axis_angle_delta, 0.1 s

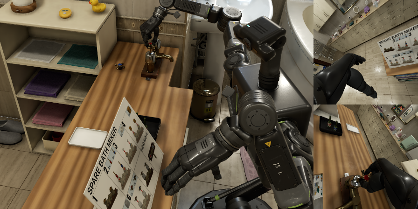R 345 -618 969, 0 0 -100, 89 45 0, 7, tips 16 31 124, 15 61 126, 7 45 62, -10 43 56, -22 42 51. L 406 393 1215, 0 0 -100, -100 0 0, 96, tips 15 12 123, 21 -106 124, 4 -106 125, -13 -107 122, -28 -104 102. Base. Camera 579 870 1838, -14 -76 -64, -99 16 2

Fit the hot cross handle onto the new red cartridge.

right position: 0.2 0.0 0.0; gripper: 0.0; thumb: 0.0 1.3 -0.4; index: 0.2 -1.2 -0.4; middle: 0.0 0.0 0.0; ring: 0.0 0.0 0.0; little: 0.1 0.0 0.0
left position: 0.0 0.0 0.0
base: 0.0 0.0 0.0
